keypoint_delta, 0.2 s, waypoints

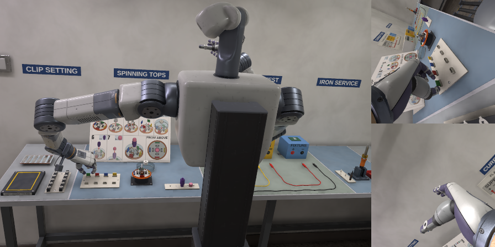R 107 164 1480, -92 -11 39, 40 -8 91, 96, tips 15 -12 123, 21 106 124, 4 106 125, -13 107 122, -28 104 102. L -393 760 1290, -2 89 46, -99 6 -15, 12, tips 15 -28 125, 15 -65 125, 6 -44 74, -10 -40 66, -22 -39 59. Base. Camera 1594, 3 35 94, 100 -8 0

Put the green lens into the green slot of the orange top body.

R500500500 L499506500497500499506499500t500500500i499500500m500500500r500500500l500500500 B500500500
